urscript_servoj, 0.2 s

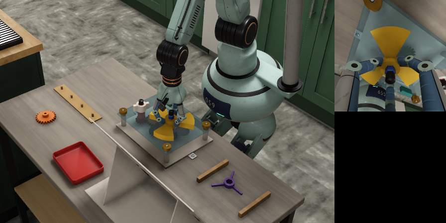R joints -14 8 125 -4 37 107, 340 91 80, -1 0 -100, 1 -100 0, 35, tips 0 -25 146, 22 13 146, -22 12 146. Torso joints 165. Base. Camera 1171 1030 1115, -51 -59 -63, -77 64 2
servoj([-0.2472, 0.1322, 2.1847, -0.0691, 0.6443, 1.8632])
rq_move(193)
set_thumb([0.000, -0.025, 0.146])
set_index([0.022, 0.013, 0.146])
set_middle([-0.022, 0.012, 0.146])
set_torso([0.165])
set_base([0.000, 0.000, 0.0000])

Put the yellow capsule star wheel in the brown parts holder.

rq_move(220)
set_thumb([0.000, -0.015, 0.142])
set_index([0.009, 0.006, 0.140])
set_middle([-0.009, 0.005, 0.141])
